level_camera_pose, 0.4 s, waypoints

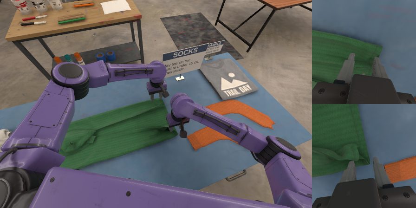R 97 641 276, 0 100 0, 96 0 28, 40. L 2 639 455, -1 100 -1, 95 1 31, 41. Base. Head 9 57. Camera 1542, 0 84 54, 100 0 0
R524660319500600500596500528040 L500660364499600499595501531041 B500500500 E500500

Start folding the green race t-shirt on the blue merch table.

R525662317500600500594500534040 L507662367499600500594501534041
